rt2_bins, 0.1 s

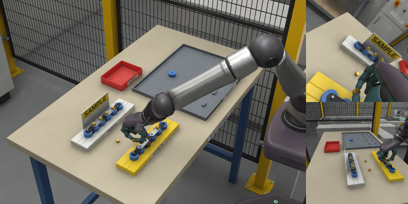R 556 361 63, 0 0 -100, 100 -9 0, 2, tips 18 34 106, 19 58 108, 6 44 67, -10 40 59, -21 40 54. Camera -27 1287 1125, 37 -68 -63, -88 -48 0

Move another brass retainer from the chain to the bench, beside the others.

0 144 128 122 128 128 128 253 128 128 128 128 128 128 128 128 127 128 128 128 128 128 128
